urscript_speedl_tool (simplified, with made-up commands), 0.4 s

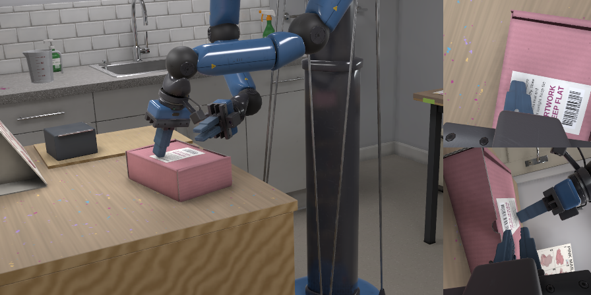R -73 382 1435, -58 17 -79, -13 -99 -11, 12. L -169 392 1339, -32 94 13, 77 18 61, 0. Base. Camera 484, -2 28 96, 100 5 0

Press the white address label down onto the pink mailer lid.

right: speedl(in_tool([-0.119, 0.011, -0.073, 0.00, 0.00, 0.00]), a=5)
right: rq_move(222)
left: speedl(in_tool([0.003, 0.090, -0.012, 0.00, 0.00, 0.00]), a=5)
left: rq_move(255)
set_base([0.000, 0.000, 0.000])
